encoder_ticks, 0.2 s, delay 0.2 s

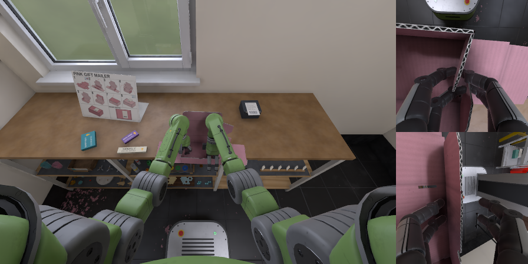R joints -15 11 35 45 73 -155 -98, 435 -74 840, -44 0 -90, -90 0 44, 64, tips 19 -40 146, 18 40 146, -18 40 146, -18 -41 147. L joints -13 9 35 48 37 -114 -39, 535 90 815, -2 1 -100, 0 100 1, 0, tips 17 -3 142, 18 -16 144, -18 3 138, -18 17 144. Torso joints 771. Base. Head 0 54. Camera 102 0 1608, 58 0 -81, 0 -100 0
1880,2168,2442,2563,2882,286,937,64,19,-40,146,18,40,146,-18,40,146,-18,-41,147,1895,2149,2441,2596,2470,756,1603,0,17,-3,142,18,-16,144,-18,3,138,-18,17,144,771,0,0,2048,2049,2667

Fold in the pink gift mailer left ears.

1881,2170,2443,2561,2883,285,938,64,19,-40,146,18,40,147,-18,40,146,-18,-41,146,1894,2153,2444,2586,2480,746,1612,0,18,-16,134,18,0,138,-18,13,132,-18,12,145,770,0,0,2048,2049,2667
